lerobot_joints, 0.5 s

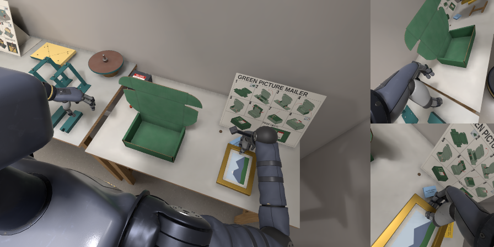R joints 14 51 -12 101 49 -81 15, 482 -388 138, -29 0 -96, 96 3 -29, 15, tips 17 32 124, 22 62 125, 5 62 125, -12 59 121, -28 58 109. L joints 5 99 -30 128 85 -28 -5, 386 317 221, -1 0 -100, -76 65 0, 64, tips 15 -7 125, 23 -86 125, 6 -86 125, -10 -40 66, -22 -39 60. Torso joints 809. Base. Camera 81 -221 885, 51 13 -85, 32 -95 4
{"right_j1.pos": 13.8, "right_j2.pos": 50.6, "right_j3.pos": -12.0, "right_j4.pos": 100.8, "right_j5.pos": 48.6, "right_j6.pos": -81.1, "right_j7.pos": 14.5, "right_grip.pos": 15, "right_thumb_x.pos": 17.5, "right_thumb_y.pos": 32.2, "right_thumb_z.pos": 123.7, "right_index_x.pos": 21.7, "right_index_y.pos": 62.3, "right_index_z.pos": 125.3, "right_middle_x.pos": 4.5, "right_middle_y.pos": 61.6, "right_middle_z.pos": 124.6, "right_ring_x.pos": -11.9, "right_ring_y.pos": 59.3, "right_ring_z.pos": 121.3, "right_little_x.pos": -28.0, "right_little_y.pos": 58.1, "right_little_z.pos": 109.1, "left_j1.pos": 4.7, "left_j2.pos": 98.8, "left_j3.pos": -30.0, "left_j4.pos": 128.5, "left_j5.pos": 84.7, "left_j6.pos": -28.1, "left_j7.pos": -5.2, "left_grip.pos": 66, "left_thumb_x.pos": 15.4, "left_thumb_y.pos": -7.3, "left_thumb_z.pos": 124.6, "left_index_x.pos": 23.2, "left_index_y.pos": -86.1, "left_index_z.pos": 125.2, "left_middle_x.pos": 6.1, "left_middle_y.pos": -86.1, "left_middle_z.pos": 125.4, "left_ring_x.pos": -9.8, "left_ring_y.pos": -39.9, "left_ring_z.pos": 66.0, "left_little_x.pos": -21.6, "left_little_y.pos": -39.3, "left_little_z.pos": 59.7, "t1.pos": 808.9, "forward.pos": 0.0, "left.pos": 0.0, "turn_left.pos": 0.0}

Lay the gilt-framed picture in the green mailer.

{"right_j1.pos": 15.4, "right_j2.pos": 50.6, "right_j3.pos": -16.1, "right_j4.pos": 104.0, "right_j5.pos": 56.1, "right_j6.pos": -80.6, "right_j7.pos": -1.3, "right_grip.pos": 0, "right_thumb_x.pos": 19.1, "right_thumb_y.pos": 73.2, "right_thumb_z.pos": 101.2, "right_index_x.pos": 19.7, "right_index_y.pos": 36.8, "right_index_z.pos": 114.1, "right_middle_x.pos": 4.9, "right_middle_y.pos": 50.9, "right_middle_z.pos": 119.9, "right_ring_x.pos": -11.6, "right_ring_y.pos": 52.4, "right_ring_z.pos": 119.5, "right_little_x.pos": -28.0, "right_little_y.pos": 58.1, "right_little_z.pos": 109.1, "left_j1.pos": 4.7, "left_j2.pos": 98.9, "left_j3.pos": -30.1, "left_j4.pos": 128.4, "left_j5.pos": 84.8, "left_j6.pos": -28.0, "left_j7.pos": -5.3, "left_grip.pos": 66, "left_thumb_x.pos": 15.5, "left_thumb_y.pos": -7.1, "left_thumb_z.pos": 124.6, "left_index_x.pos": 23.2, "left_index_y.pos": -86.0, "left_index_z.pos": 125.2, "left_middle_x.pos": 6.2, "left_middle_y.pos": -86.1, "left_middle_z.pos": 124.7, "left_ring_x.pos": -9.9, "left_ring_y.pos": -39.8, "left_ring_z.pos": 66.0, "left_little_x.pos": -21.4, "left_little_y.pos": -39.3, "left_little_z.pos": 59.8, "t1.pos": 809.0, "forward.pos": 0.0, "left.pos": 0.0, "turn_left.pos": 0.0}
